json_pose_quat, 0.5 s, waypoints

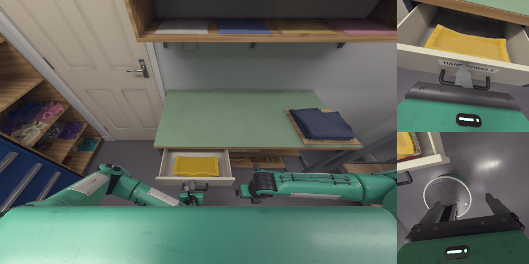R 274 -236 832, 0 0 -100, -1 -100 0, 110. L 355 32 764, 82 0 -58, 0 -100 -1, 0. Base. Head 0 52. Camera 129 -1 1526, 61 0 -79, 0 -100 0
{"right": {"position": [0.274, -0.236, 0.832], "rotation": [0.000, 1.000, -0.004, 0.000], "gripper": 0.110}, "left": {"position": [0.355, 0.032, 0.764], "rotation": [0.003, -0.887, 0.002, -0.461], "gripper": 0.000}, "base": [0.000, 0.000, 0.000], "head": [0.000, 0.908]}

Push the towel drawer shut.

{"left": {"position": [0.502, 0.032, 0.763]}}
